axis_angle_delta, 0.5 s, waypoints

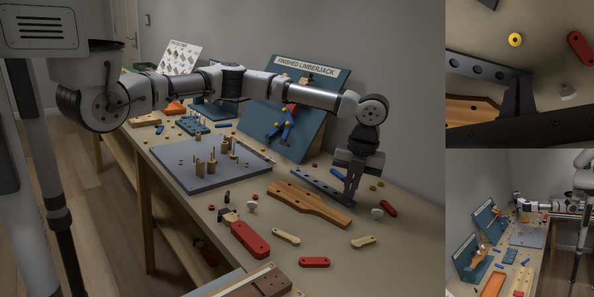R 813 -171 34, 0 0 -100, 61 -79 0, 3. Base. Camera 222 -591 440, 41 81 -43, 90 -43 5

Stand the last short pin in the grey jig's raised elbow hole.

position: -1.7 3.1 8.1; rotation: -0.33 -0.94 0.13 0.1; gripper: 0.0
base: 0.0 0.0 0.0
